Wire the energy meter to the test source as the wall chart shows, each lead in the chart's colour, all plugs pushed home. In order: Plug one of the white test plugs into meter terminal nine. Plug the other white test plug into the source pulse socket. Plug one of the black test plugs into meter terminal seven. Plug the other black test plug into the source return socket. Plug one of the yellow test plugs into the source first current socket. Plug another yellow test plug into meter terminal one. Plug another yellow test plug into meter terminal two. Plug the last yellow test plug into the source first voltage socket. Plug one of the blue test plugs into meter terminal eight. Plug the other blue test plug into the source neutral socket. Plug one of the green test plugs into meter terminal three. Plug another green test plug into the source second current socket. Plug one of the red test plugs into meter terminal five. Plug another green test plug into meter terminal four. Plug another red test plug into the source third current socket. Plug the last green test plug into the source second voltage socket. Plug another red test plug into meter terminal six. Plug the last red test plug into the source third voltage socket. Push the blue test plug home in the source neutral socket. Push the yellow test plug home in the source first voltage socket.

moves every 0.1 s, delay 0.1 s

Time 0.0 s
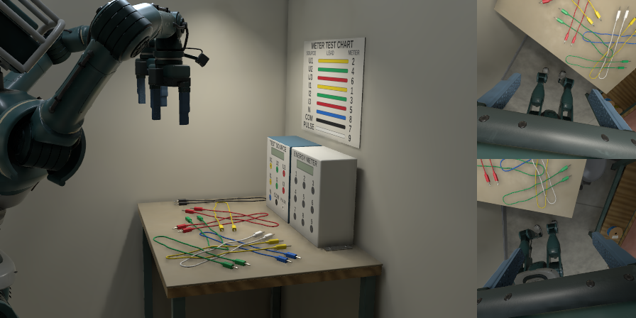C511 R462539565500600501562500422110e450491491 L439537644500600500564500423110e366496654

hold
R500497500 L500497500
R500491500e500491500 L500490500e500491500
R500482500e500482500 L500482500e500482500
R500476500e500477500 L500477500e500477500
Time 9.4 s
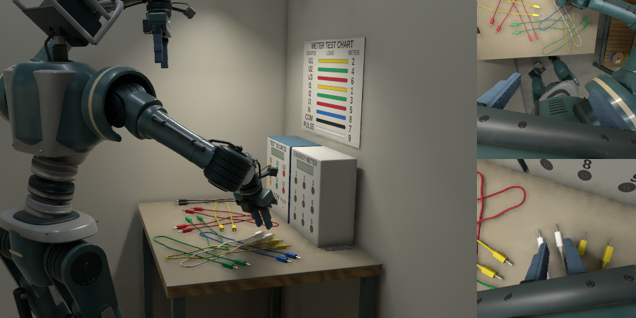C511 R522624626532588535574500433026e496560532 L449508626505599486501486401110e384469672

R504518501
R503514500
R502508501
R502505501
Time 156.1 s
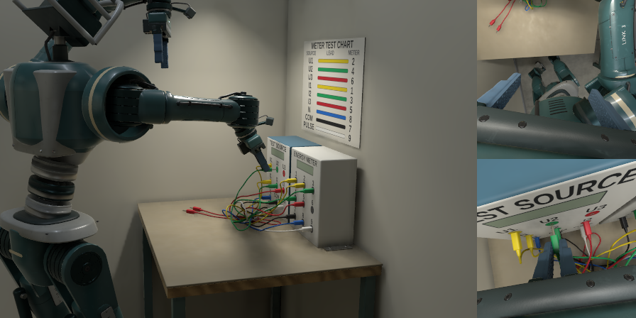C511 R527593687548587513525500403011e504537605 L449508626505599486501486401110e384470672

R512500504
R514500504
R513500504
R513500504
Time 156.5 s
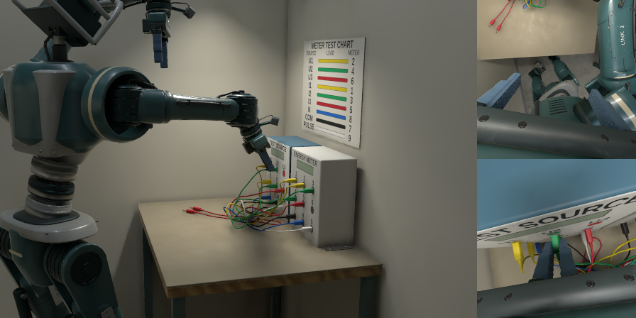C511 R530593688547587512525500403011e503537606 L449508626505599486501486401110e384470672

hold
R511500503
R504500501
R498500500
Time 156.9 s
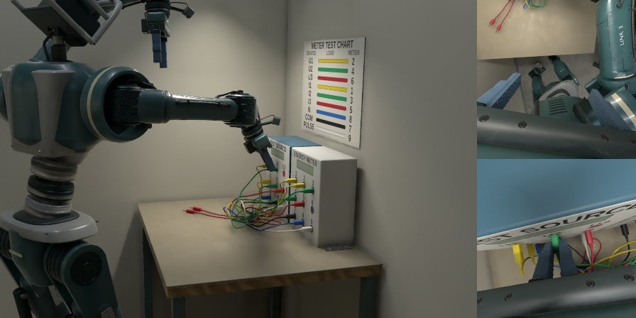C511 R531593688546588512525499403011e503537607 L448508626505599486501486401110e384470672

R497500499
hold
hold
hold
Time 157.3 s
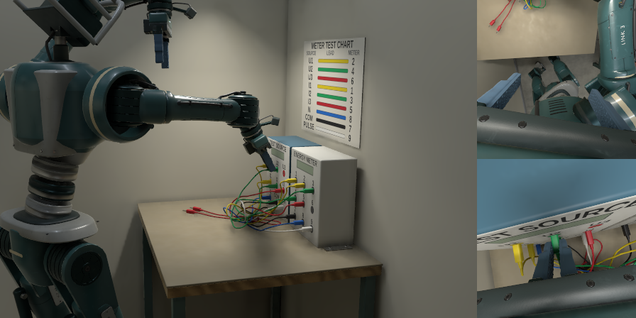C511 R531593688548587513525500403011e504537606 L449508626505599486501486401110e385470672

R497500499500500500515
hold
R498499499
hold
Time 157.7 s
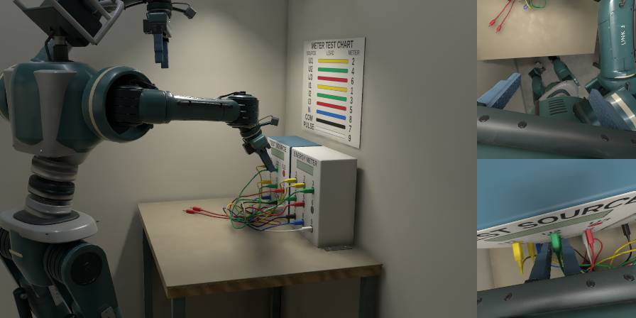C511 R530593688548587513526501403018e504537605 L449508626505599486501486401110e384470672

R500499500
R495495499
R487489498
R472483497500496500500
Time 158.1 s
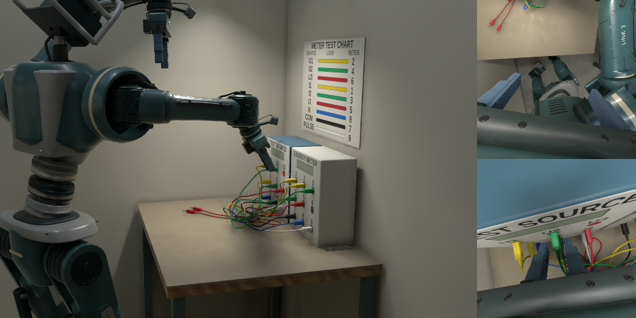C511 R530592687548587513525500403026e504537605 L449508626505599486501486401110e384470672

R458480496500490500500
R450485496501474498500e509490481
R448493498502457497500e512494471
R453501499502449497500e512499467
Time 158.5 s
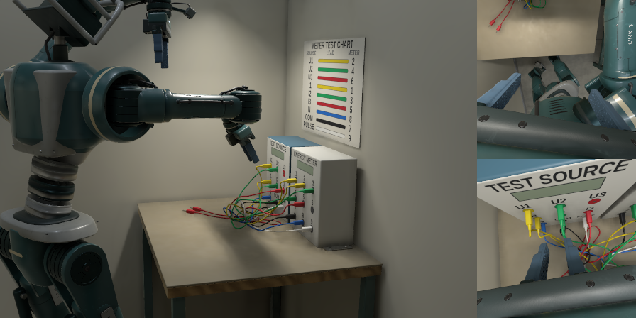C511 R513585686546586523543501410026e506533600 L449508626505599486501486401110e384470672

R457506500503447498500e510505467
R462510501504447499500e508505469
R465511502504448499500
R469512502504452499500e503502485
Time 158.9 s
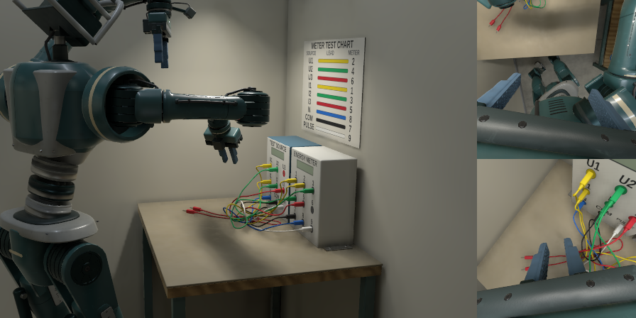C511 R495587686519583552594500465026e510534587 L449508626505599486501486401110e384470672

R473513502504457500500
R476514502504460501500
R477517502504461501500
R477518502504461501500e494528513
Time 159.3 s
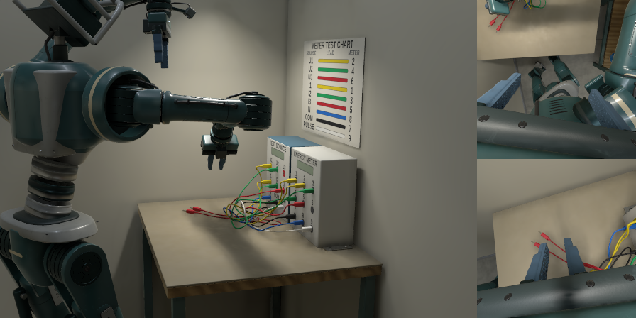C511 R484592687486581557597500523026e511537583 L449508626505599486501486401110e384470672

R474527503503458501500e488540522
R470538503503455502500
R473543502502466502500
R481542501502481501500
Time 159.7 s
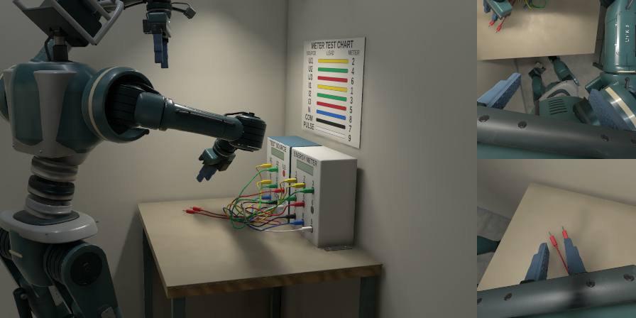C511 R471604688449578538560501580026e506551593 L449508626505599486501486401110e384470672

R491532500501493500500
R497521500
R500511500
hold
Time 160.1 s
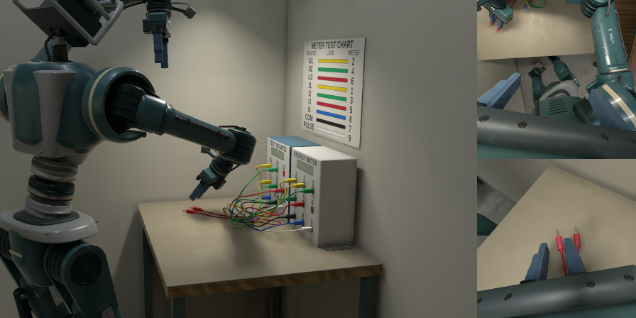C511 R466618688442576529545501589026e501560599 L449508626505599486501486401110e384470672

hold
hold
hold
R499506501
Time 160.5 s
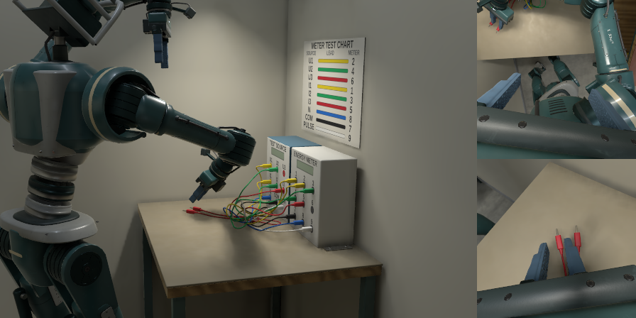C511 R466620688442576529546500589026e500561599 L449508626505599486501486401110e384470672

R497513502
R496518503
R496520503500499500500
R496518502e493507506
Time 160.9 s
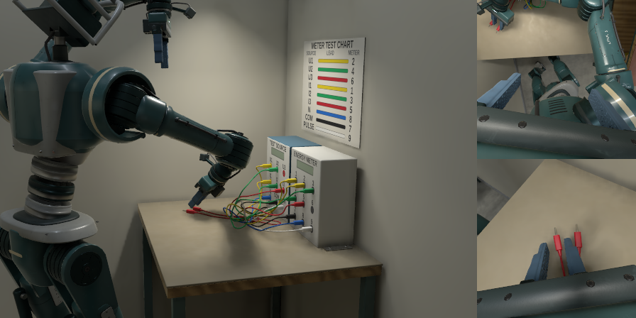C511 R465625689442576529546501589026e499563600 L449508626505599486501486401110e384470672

R497514501e496503504
R498509501
R499505500
hold
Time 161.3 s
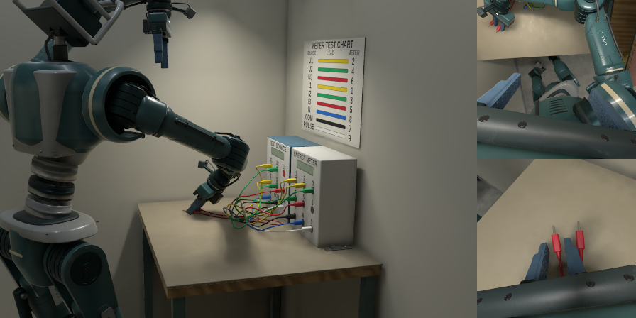C511 R463630690442576529545500589026e496565602 L449508626505599486501486401110e384470672

hold
R500502500500500500474
hold
hold
hold
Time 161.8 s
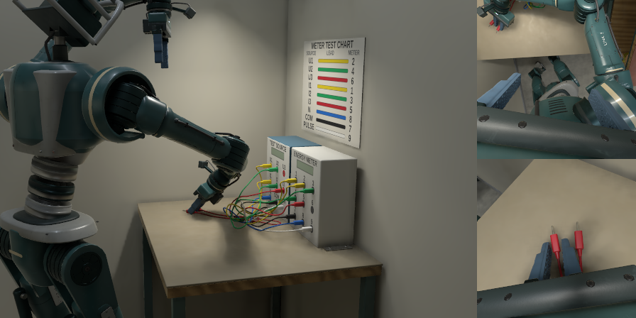C511 R464630690442576530545500589014e496565602 L449508626505599486501486401110e384470672

hold
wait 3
R499495498
R500485497499500499500
R505470493498500497500
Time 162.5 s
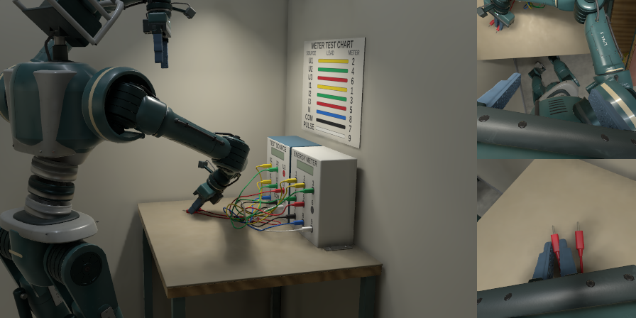C511 R463630690442576529545500589011e497565602 L449508626505599486501486401110e384470672

R509459486497499494500
R516454475494499489500
R522454464491501483500e523453478
R528460455489505481500
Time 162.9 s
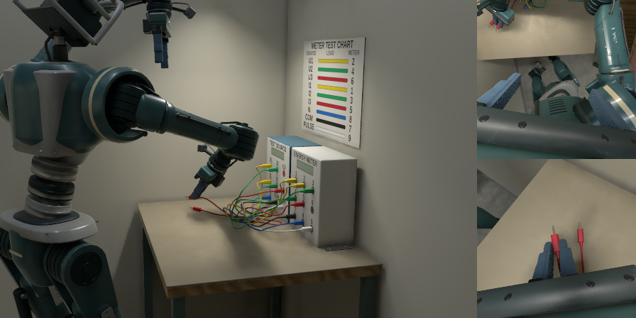C511 R467614684450583525545500589011e504555596 L449508626505599486501486401110e384470672

R531468451489511484500
R533475448492518489500
R534479447495525495500
R535484446498532499500e502486433
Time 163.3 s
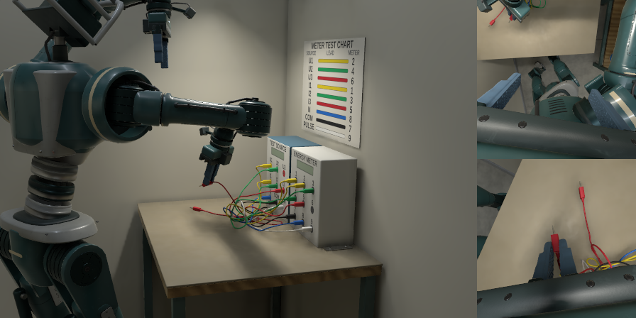C511 R480599663474595519559500581011e511539580 L449508626505599486501486401110e384470672

R536488446499538500500e495488431
R535492448499543500500e489490433
R535496451499546500500
R532499456500547500500
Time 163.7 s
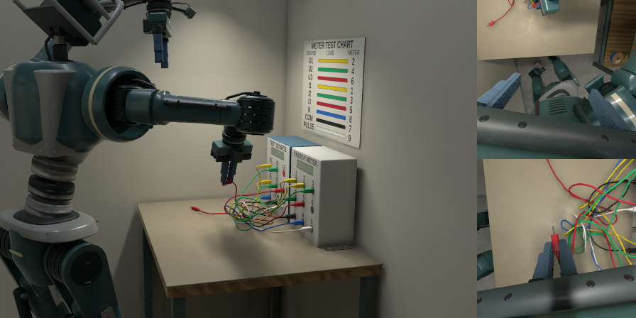C511 R496594640489595528593500538011e510533550 L449508626505599486501486401110e384469672

R530501460500548500500
R528503465501548500500
R527505468502548499500
R526507471505548496500
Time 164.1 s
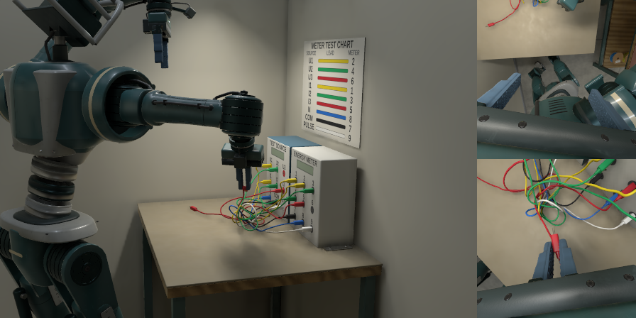C511 R507594624507595530597500477011e502532531 L449508626505599486501486401110e384470672

R526508473508547493500
R526511476510545487500
R529513480510541483500
R538518489509528483500
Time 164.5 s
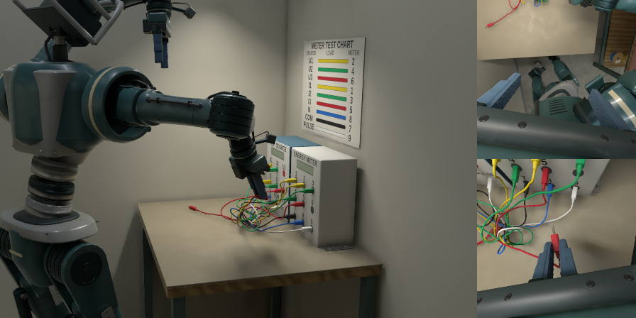C511 R520598611540589523552499415011e497532524 L449508626505599486501486401110e384470672

R547523497507515485500
R543519507503506491500
R534511516
R523505517e511502518
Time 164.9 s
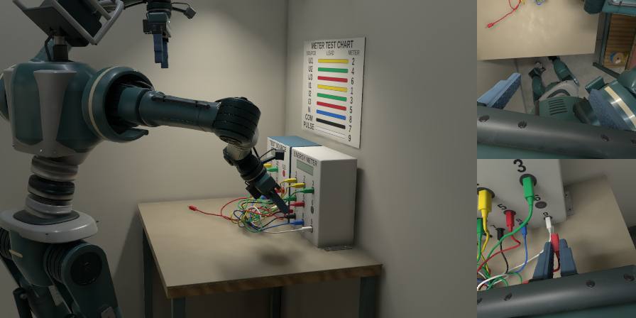C511 R537606609563576517526500404011e501535530 L449508626505599486501486401110e384470672

R512501512
R505499506
R501500502
hold
